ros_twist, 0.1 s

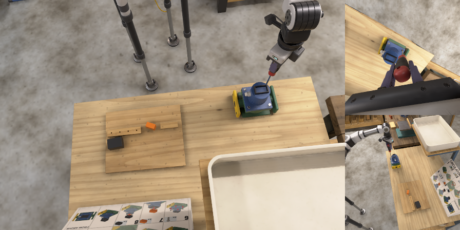R 799 173 235, 1 1 -100, -34 94 0, 33. Base. Camera 1072 -254 995, -34 6 -94, 43 90 -9

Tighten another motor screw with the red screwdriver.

twist: {linear: {x: -0.004, y: 0.001, z: 0.007}, angular: {x: -0.04, y: 0.00, z: 2.16}}
gripper: {position: 0.024}
cmd_vel: {linear: {x: 0.000, y: 0.000}, angular: {z: 0.00}}
